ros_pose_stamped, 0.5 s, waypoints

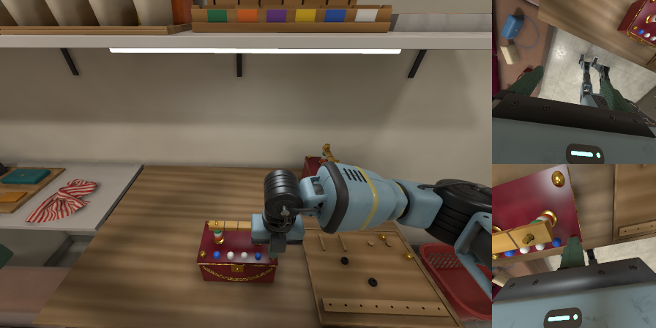R 401 -109 934, 0 0 -100, -15 -99 0, 0. L 289 301 1205, 0 0 -100, 0 -100 0, 110. Base. Head -7 37. Camera 153 -10 1408, 79 -10 -60, -12 -99 0
right_pose: {position: {x: 0.4008, y: -0.1087, z: 0.9336}, orientation: {x: -0.997, y: 0.076, z: 0.002, w: 0.002}}
right_gripper: {position: 0.0000}
left_pose: {position: {x: 0.2891, y: 0.3012, z: 1.2054}, orientation: {x: 1.000, y: -0.001, z: 0.000, w: 0.001}}
left_gripper: {position: 0.1100}
base: {forward: 0.0000, left: 0.0000, turn_left: 0.000}
head: {pan: -0.121, tilt: 0.650}

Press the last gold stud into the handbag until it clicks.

right_pose: {position: {x: 0.4010, y: -0.1091, z: 0.9190}, orientation: {x: -0.997, y: 0.076, z: 0.002, w: 0.002}}
head: {pan: -0.122, tilt: 0.650}
